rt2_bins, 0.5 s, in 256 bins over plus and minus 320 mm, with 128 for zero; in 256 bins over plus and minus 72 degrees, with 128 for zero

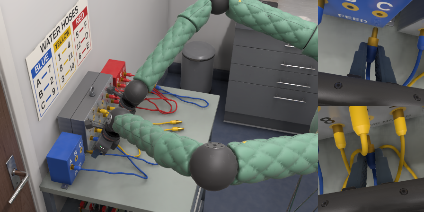R 942 36 64, 48 -3 -88, -6 -100 0, 14. L 954 220 80, 49 -3 -87, -5 -100 0, 14. Base. Camera 501 1300 1238, 15 -76 -63, -98 -20 1

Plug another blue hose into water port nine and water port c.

0 128 128 127 128 128 128 255 128 128 128 128 128 128 254 128 128 128
